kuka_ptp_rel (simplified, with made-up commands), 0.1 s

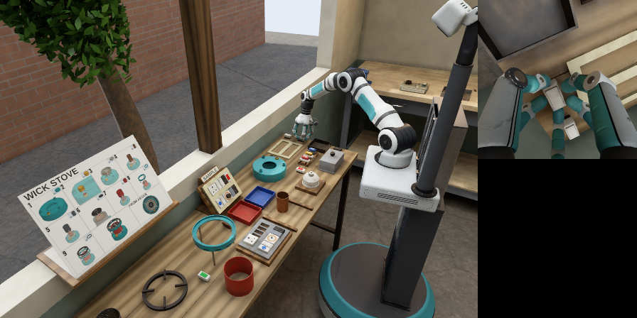R joints 44 58 68 14 62 -55, 559 -406 34, 7 24 -97, 100 5 8, 37, tips 0 -29 146, 21 -7 143, 13 17 143, -16 25 146, -22 -7 143. Torso joints 664. Base. Camera 156 1370 1056, 36 -76 -54, -92 -39 -5

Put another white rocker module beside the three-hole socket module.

PTP_REL {A1 0.08, A2 -0.41, A3 0.11, A4 -0.05, A5 0.31, A6 0.02}
GRIP(22.7)
